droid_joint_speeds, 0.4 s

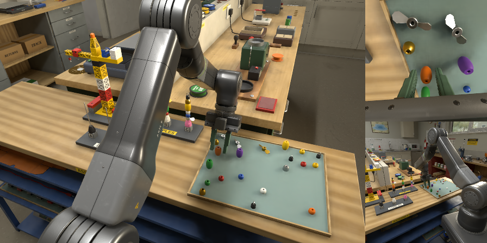R joints -14 58 67 0 75 0, 587 66 33, -34 -8 -94, 24 -97 0, 34. Torso joints 462. Base. Camera -19 -256 624, 64 50 -58, 60 -80 -3

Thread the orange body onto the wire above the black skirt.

[-0.01, 0.01, 0.01, -0.02, -0.02, 0.02, 0.85, 0.000, 0.000, 0.000, 0.000]
